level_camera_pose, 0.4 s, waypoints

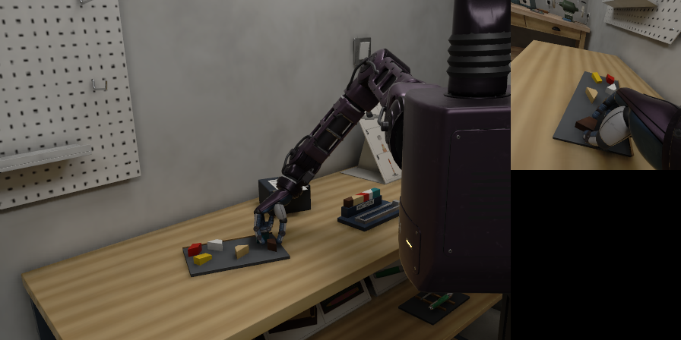R 11 454 965, 3 91 -40, -100 0 -6, 14, tips 13 21 104, 13 59 105, 5 37 62, -8 34 55, -18 33 50. Base. Camera 481, -2 28 96, 100 5 0
R503614491503591460400500494014t500500500i500500500m500500500r500500500l500500500 B500500500

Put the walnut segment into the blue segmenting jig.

R503613491503591460400500494006t500505500i500494500m500500499
